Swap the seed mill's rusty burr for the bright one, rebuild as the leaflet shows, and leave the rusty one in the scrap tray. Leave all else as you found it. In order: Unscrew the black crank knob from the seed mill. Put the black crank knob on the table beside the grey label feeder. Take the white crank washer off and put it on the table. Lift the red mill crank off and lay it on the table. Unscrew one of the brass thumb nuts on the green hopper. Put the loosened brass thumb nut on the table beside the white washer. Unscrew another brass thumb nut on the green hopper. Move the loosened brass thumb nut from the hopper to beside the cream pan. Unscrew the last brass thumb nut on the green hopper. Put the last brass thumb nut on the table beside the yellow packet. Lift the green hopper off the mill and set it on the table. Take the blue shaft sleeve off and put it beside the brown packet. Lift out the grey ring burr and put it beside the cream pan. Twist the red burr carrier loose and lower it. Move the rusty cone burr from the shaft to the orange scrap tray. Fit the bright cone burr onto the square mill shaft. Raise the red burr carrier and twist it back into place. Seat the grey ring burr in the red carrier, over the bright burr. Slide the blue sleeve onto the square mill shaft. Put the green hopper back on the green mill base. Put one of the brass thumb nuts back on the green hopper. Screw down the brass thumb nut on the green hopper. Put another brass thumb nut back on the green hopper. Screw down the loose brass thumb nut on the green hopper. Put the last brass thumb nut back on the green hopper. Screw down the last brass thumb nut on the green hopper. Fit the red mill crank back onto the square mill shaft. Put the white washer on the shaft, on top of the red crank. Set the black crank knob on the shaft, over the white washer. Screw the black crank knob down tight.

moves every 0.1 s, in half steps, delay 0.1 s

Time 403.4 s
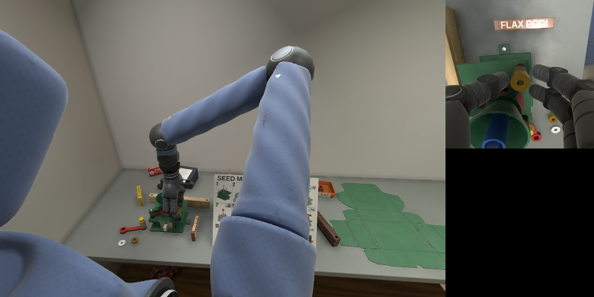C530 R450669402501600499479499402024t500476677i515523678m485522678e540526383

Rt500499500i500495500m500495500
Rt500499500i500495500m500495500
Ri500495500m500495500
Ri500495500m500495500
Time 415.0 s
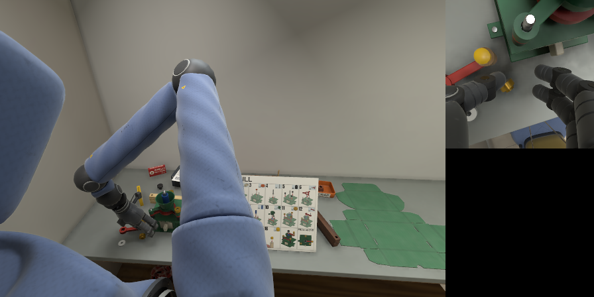C530 R417686391520595523592489464038t500469677i515529678m485529678e478534391

hold
hold
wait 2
R502498498
hold
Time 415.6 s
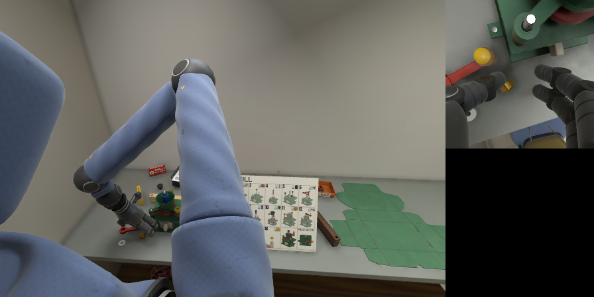C530 R417686391521595523592489463038t500469677i515529678m485529678e478534391

hold
R498506498
R498512500
R498516500
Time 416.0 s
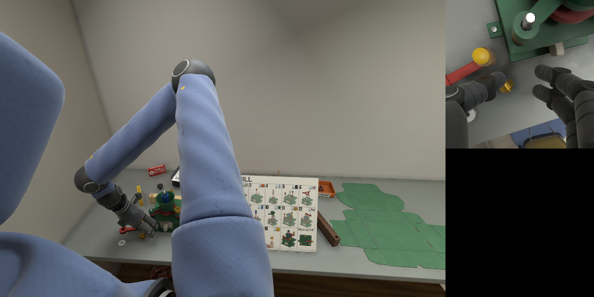C530 R417688391521595523592489463038t500469677i515529678m485529678e478535391

R498514500
R498510500
R500508498
R500508498
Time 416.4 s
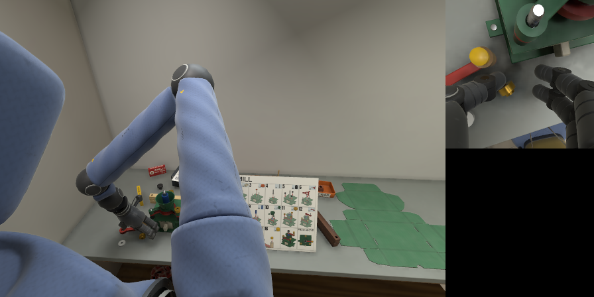C530 R417691391521595522592489463038t500469677i515529678m485529678e477538392

R500506498
R501502496
R500498492
R500498490
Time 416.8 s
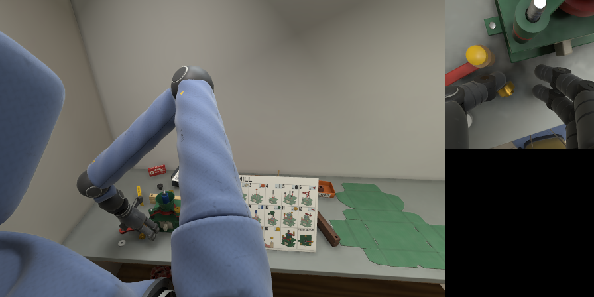C530 R417692391521595523592489463038t500469677i515529678m485529678e477538392

R502498489
R502498489
R502498491
R502498491
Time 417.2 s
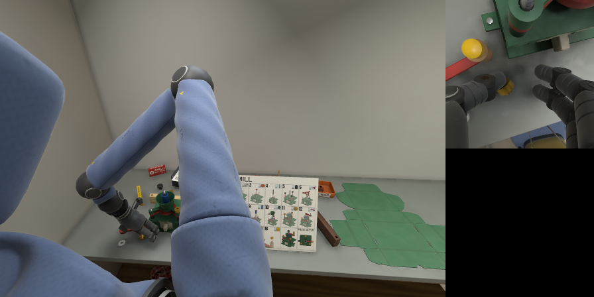C530 R418692389521595523592489463038t500469677i515529678m485529678e477538392

R502498491
R500498492
R500496492
R499486494
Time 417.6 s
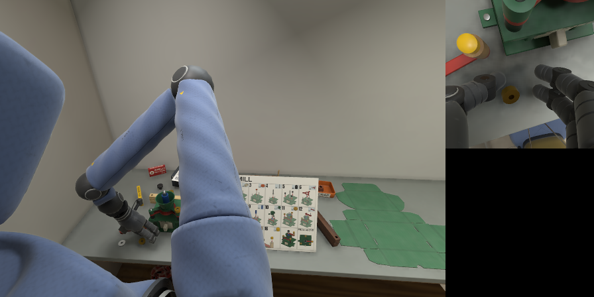C530 R418692387521595523592489463038t500469677i515529678m485529678e477538392

R497478496498502500500
R495478497493512505500
R492484500490522510500
R492490500487528515500
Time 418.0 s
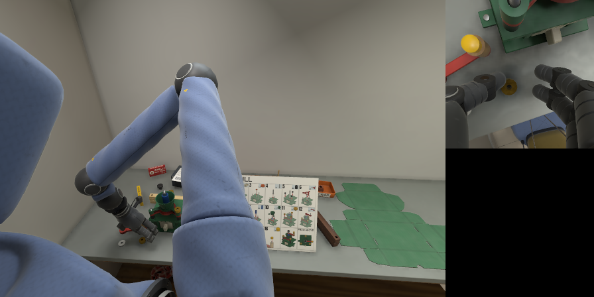C530 R417688387519597517589491456038t500469677i515529678m485529678e483537393

R489494496487528517500
R489496496487528517500
R491496496489528516500
R489496496491528518500e567526510
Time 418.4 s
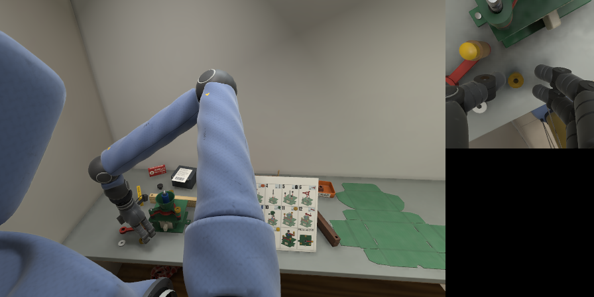C530 R414687386509600504578496438038t500469677i515529678m485529678e497543395

R491496496491526516500e560524507
R495498495494516509500
hold
R496498499
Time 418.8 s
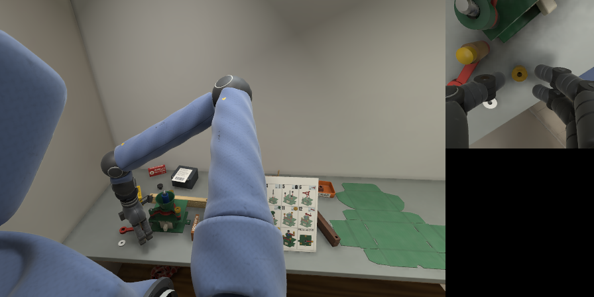C530 R413687385501600499570499428038t500469677i515529678m485529678e504546396

hold
hold
hold
R498510498
R497522496
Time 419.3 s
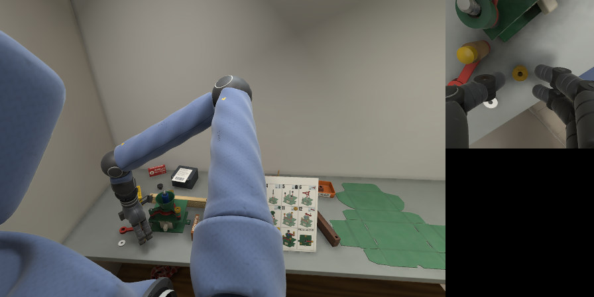C530 R413687385501600499570499428038t500469677i515529678m485529678e504547397

R497530494
R497532496
R498524498
R498516498
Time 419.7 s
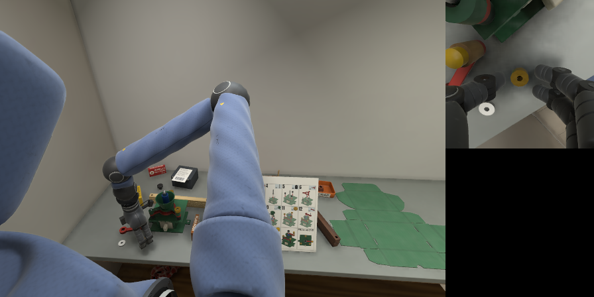C530 R413694385501600499570499428038t500469677i515529678m485529678e503552398

hold
hold
Rt500504500i500496500m500496500
Rt500505500i500495500
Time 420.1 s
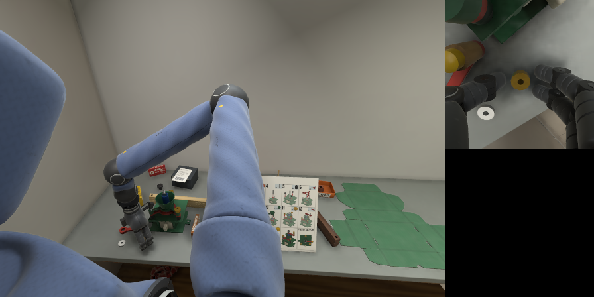C530 R413695385501600499570499428037t500469677i515529678m485529678e503553398

Rm500496500
Rt500505500i500495500m500496500
Rt500505500i500495500m500496500
Rt500505500i500495500m500496500
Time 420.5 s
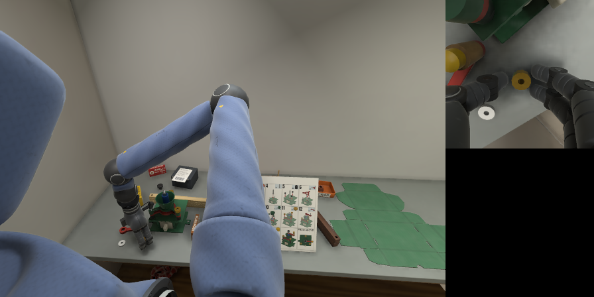C530 R412695385501600500570499428027t500473677i515523678m485524678e503553398

Rt500505500i500495500m500496500
Rt500506500i500495500m500496500
Ri500495500m500496500
Rt500506500i500495500m500496501
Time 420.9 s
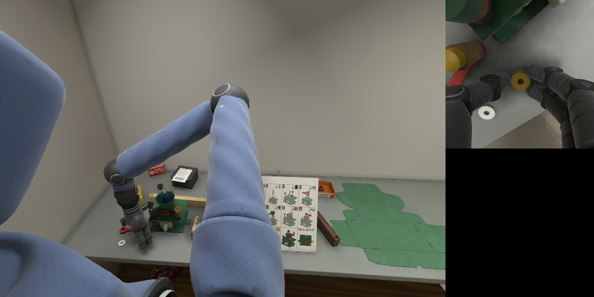C530 R412695385500600500570500428019t500477677i515518678m485520678e503552398

Rt500501499i500500499m500496500
Ri500501499m500495500
Rt500505498i500496499m500498499
Rt500510497i500492498m500496498
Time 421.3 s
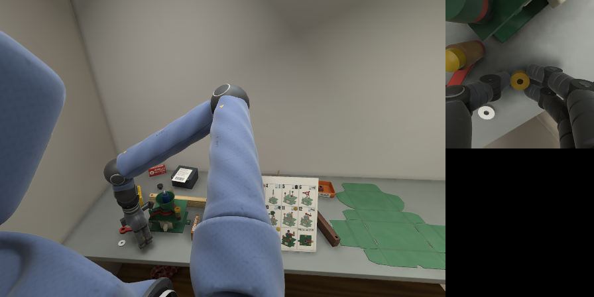C530 R413695385501600500570499428019t500476677i515518678m485517678e503553398

Rt500515495i500489497m500493497
Rt500515495m500492497
hold
R500498498t500513496
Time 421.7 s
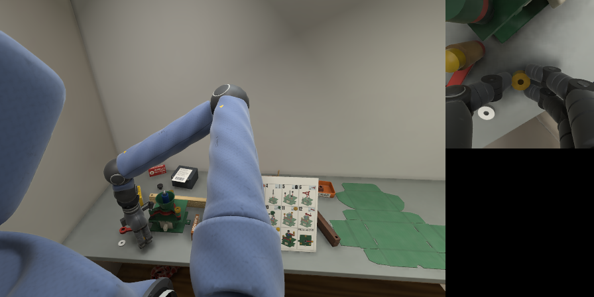C530 R412695385501600500570499428015t500479676i515517678m485517678e503553398

R500494498500500500500i500490497m500492497
R499484496m500491497
R499474496
R498472498
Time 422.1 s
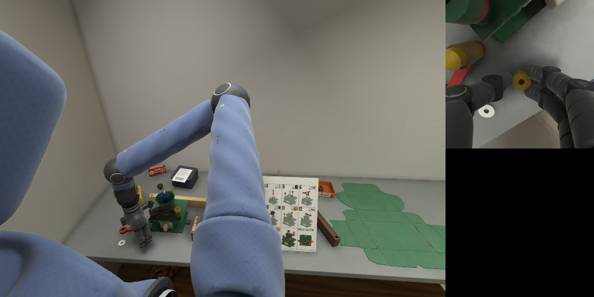C530 R413692385500600500570499428014t500480677i515516678m485517678e504551398

R498478498
R498486498
R498494500
hold
